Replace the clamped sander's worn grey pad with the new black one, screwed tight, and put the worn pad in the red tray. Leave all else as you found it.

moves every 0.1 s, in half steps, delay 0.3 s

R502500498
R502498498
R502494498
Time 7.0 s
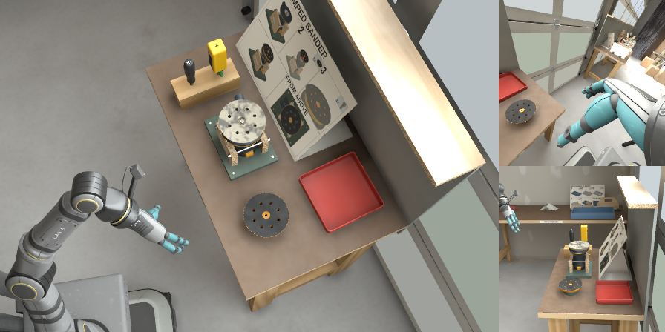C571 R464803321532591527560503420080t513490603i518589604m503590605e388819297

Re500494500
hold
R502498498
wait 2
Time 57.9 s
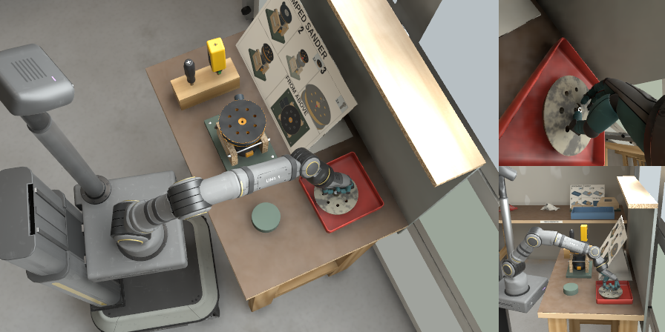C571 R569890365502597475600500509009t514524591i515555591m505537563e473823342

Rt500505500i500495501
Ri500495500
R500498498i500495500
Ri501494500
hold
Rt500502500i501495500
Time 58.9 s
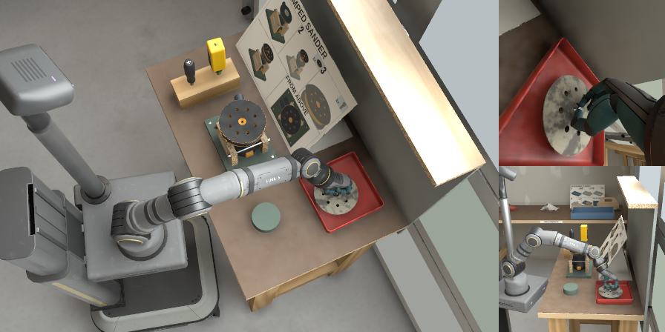C571 R569890364502597475600500509001t514528591i516547593m505537563e473823342

Rt500503499i500497499m500500497
hold
hold
R500494498
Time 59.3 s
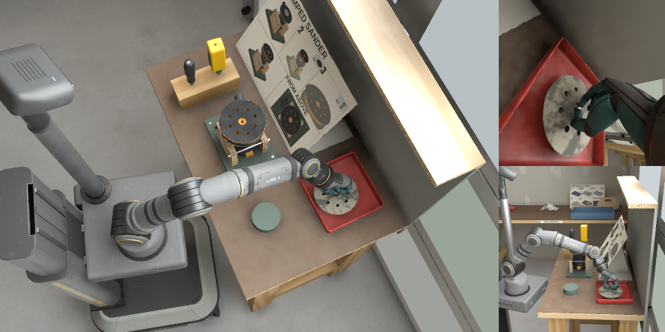C571 R569890364502597475600501509001t515528590i516547592m505537560e473823342

R500484498
R500472498
R498462502
R484452510500502500500
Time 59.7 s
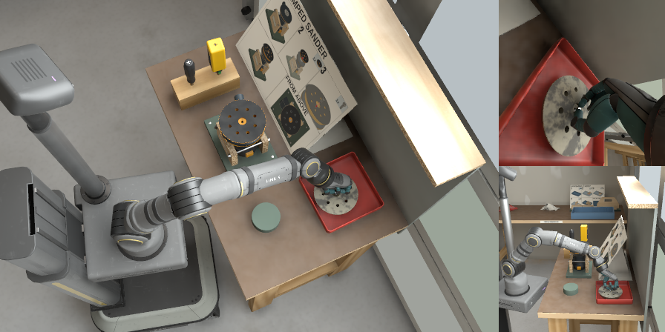C571 R569890364502597475600501509001t514528591i516546592m505537557e473823342

R466442519502502500500
R443436533504502500500
R429432541504504500500
R421430544504504500500
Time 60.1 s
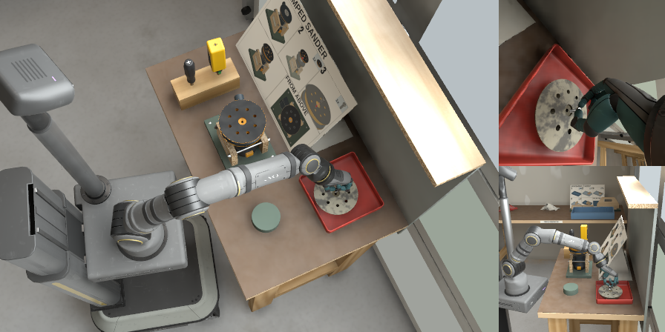C571 R568883365502597475600500508001t514528591i516546592m505537557e471822342

R419428544504504502500
R421426544504504502500
R421424544504504502500
R421424544504504502500t501504499i500497498
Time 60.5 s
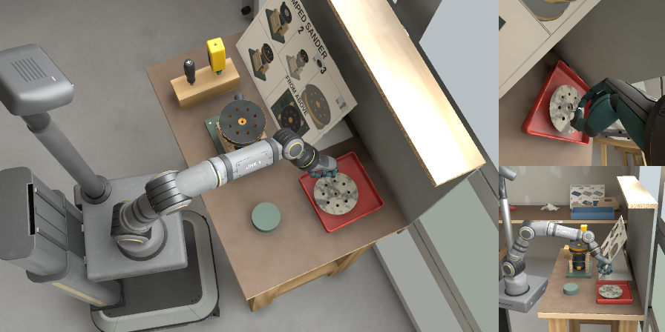C571 R556872372502597477600500506001t514528591i516546592m505537557e461815343

R421424544504504502500i500496498m500500499
R421428544506504502500t501504498
R419430546506504500500m500500499
R415434546506504500500m500500499
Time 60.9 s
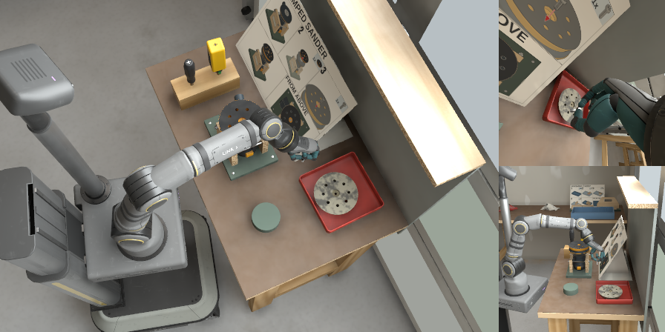C571 R542859380501598479600500504001t515528591i515546592m505537557e450811344

R413440548504504500500
R409452552504504502500
R407464552504504502500
R405482554506504502500
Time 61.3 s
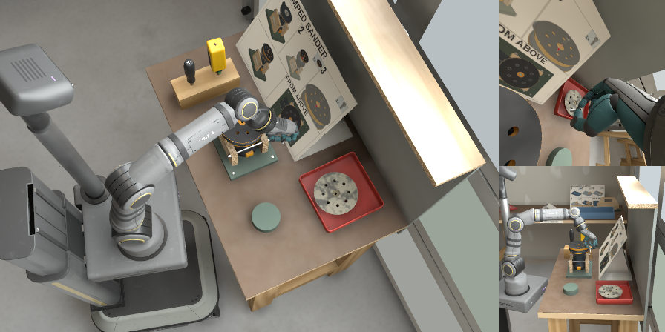C571 R528847388501599483600499502001t515528591i515546592m505537556e441809345

R409500552506504502500
R429520541504504502500i501497498
R455530525t500503499
R480526510m500500501
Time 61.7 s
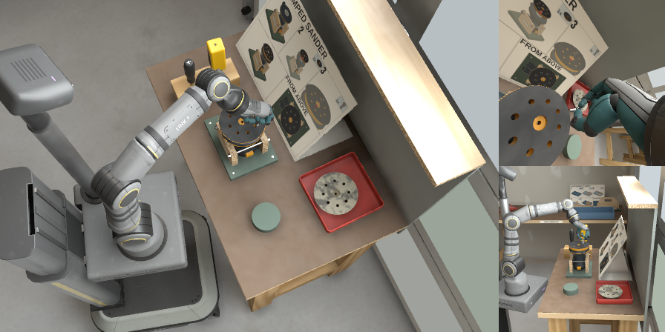C571 R511841398500599486600500500001t515528591i515546592m505537556e433808345

R494514502
Rt500504498
hold
R502500498
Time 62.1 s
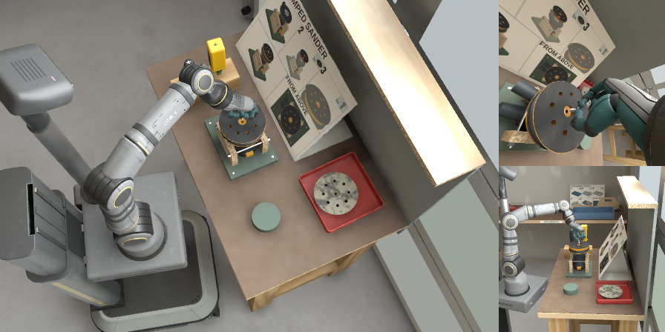C571 R503845403499599487600500498001t515528591i516546592m505537556e429808345

hold
hold
hold
R504500498
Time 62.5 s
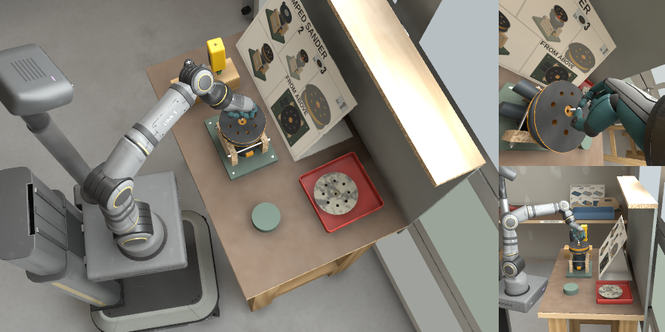C571 R503846403499599487600501498001t515528591i516546592m505537557e429808345

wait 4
R500504498
R500510498
R502512498
R502512498
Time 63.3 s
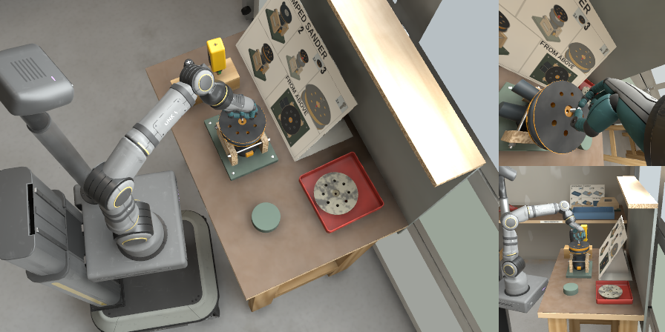C571 R503846403499599487600501498001t515528591i516546592m505537557e429808345

R502510498
R502510498502500500500
R502506498
hold
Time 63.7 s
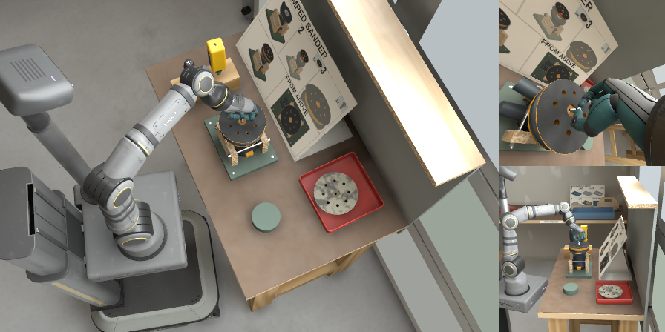C571 R503848402499599487600501498001t515528591i516546592m505537557e429808345

hold
hold
R504502498498500506500
R504502498496500514500
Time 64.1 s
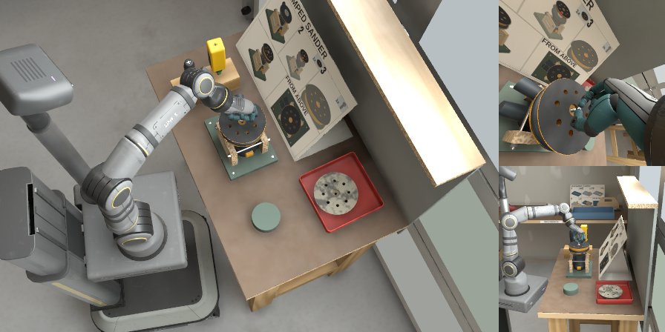C571 R503849402499599487600501498001t515528591i516546592m505537557e428808345

R506504500496500520500
R506502500496500522500
R506504500496500518500
R504506498496500512500
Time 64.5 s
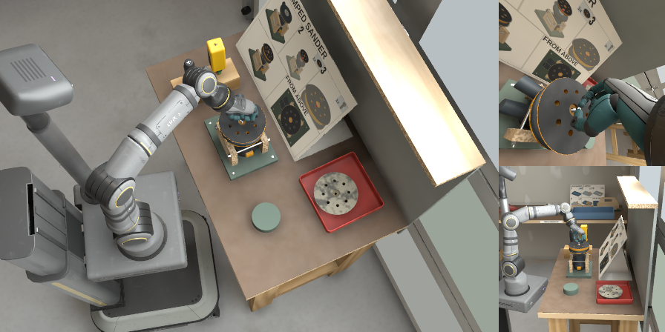C571 R503849402495599486600505498001t515528591i516546592m505537557e430808345

R504508498498500506500
R502508498
R502506500
hold
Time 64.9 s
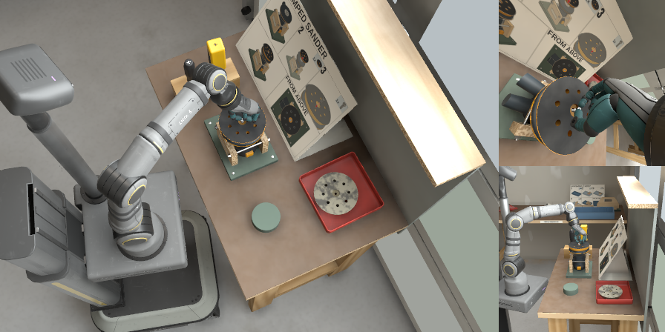C571 R504850402485597483599515498001t515528591i516546592m505537557e436808346

hold
R500500498
hold
Rt501502499i500498499
R502500498t500501500i500499500
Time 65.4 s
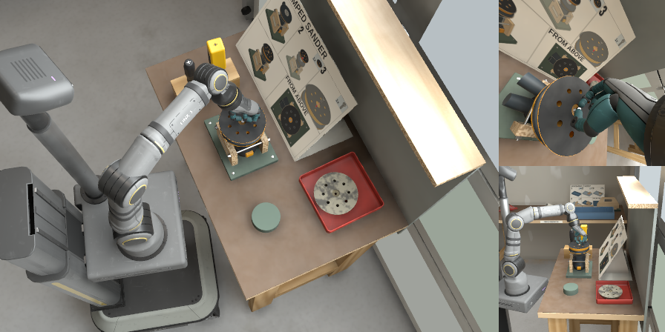C571 R504851403485597483599515498001t515528591i516546592m505537557e437808347

Rt500499500i500501500
Rt500497500i500503500
Rt500496500i500504500
Rt500495500i499507500m500500502
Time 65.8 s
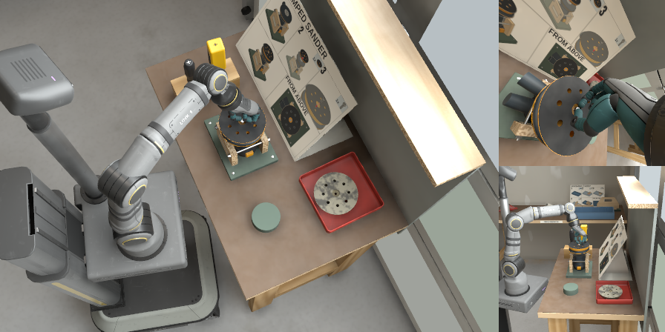C571 R504851403485597483599515498000t515529591i516546592m505537557e437808347

Rt500498500m500499504
Rm500499504
R502498498i499504500m500500503
R502488498
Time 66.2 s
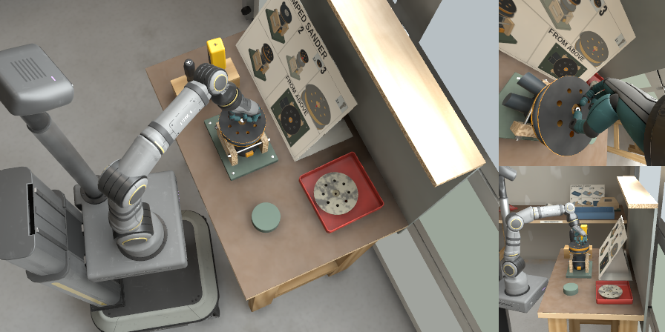C571 R504851402485597483599515498007t515524591i516551592m505537558e437808347

R500476498m500500501
R500462498i500499500m500500501
R500456500i500499500
R502466498
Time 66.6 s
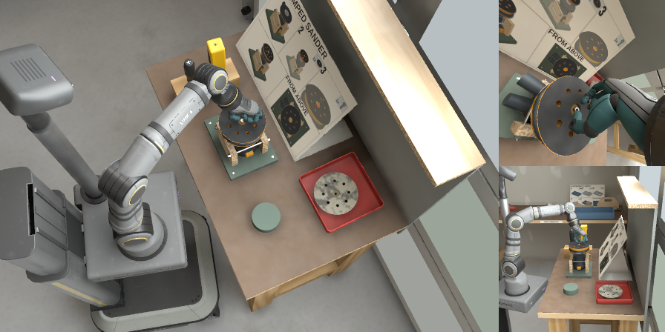C571 R504850402484597483599515498009t515524591i514556592m505537561e437808347

hold
hold
hold
hold
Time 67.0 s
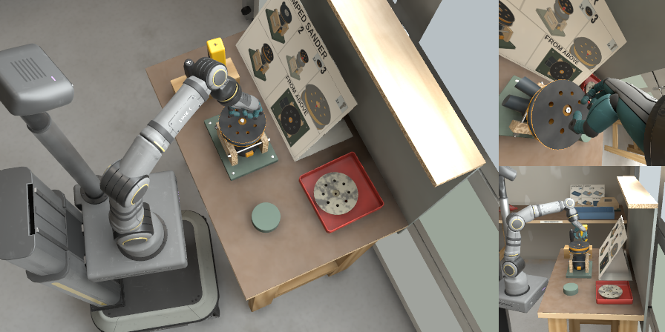C571 R504844402485597483599515498009t515524591i514555592m505536562e438808347

Rt500497503i500503505m500500504
Rt500488511i499513512m499501517
Rt501475513i501525512m498519535
Rt500472509i502526507m498546537
Rt499478503i502519501m499545524
Rt498489499i503509499m500533508
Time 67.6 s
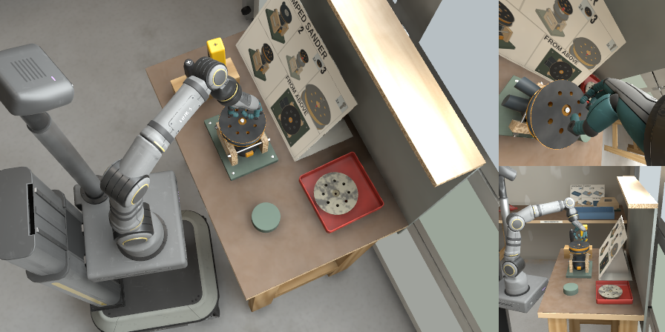C571 R504844402485597483599515498021t515517598i514564601m505536574e438808347

Rt498495499m500517500
hold
R500498502502500500500t499500500i501499500m500502499
R498494512510498500500
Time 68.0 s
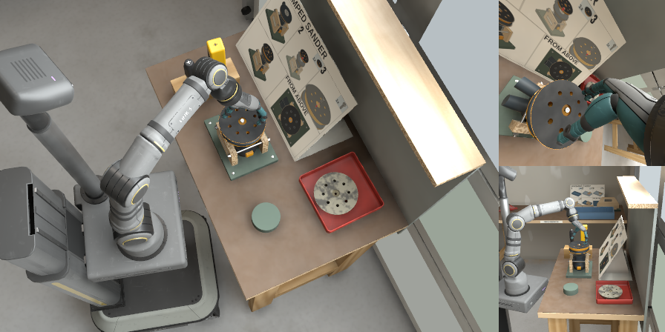C571 R504844402485597483599515498080t514491604i517588604m503584606e438808347

R492488524522494502500t500503501i500498501m500498500
R487484536532490503500t500502501m500498500
R485484542538488503500t500504501i500496501m500497500
R485488546540488503500t500504501m500499500
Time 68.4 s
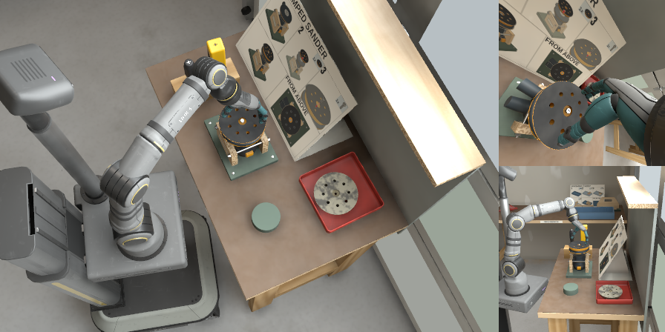C571 R503843404484598486599516499080t513491604i518587605m503588605e438808347

R485490548542488503500t500506502i500496501m500499501
R483494548542488503500t500503500i500498500m500496500
R485494548544488503500t500503500m500498500
R485498548544488503500t500498499i500500499
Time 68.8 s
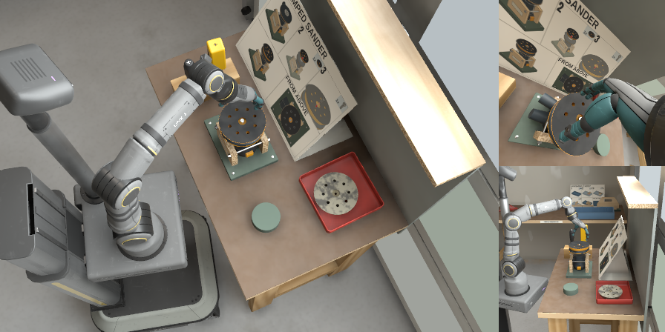C571 R501841412483598507598516509077t513495605i518583606m503586605e434808346

R485500548544488503500t500501500i500497500m500495500
R485502548542488503500i500496500m500495500
R485502546542488503500t500501499i500497500m500495500
R485502548542486503500t500502499
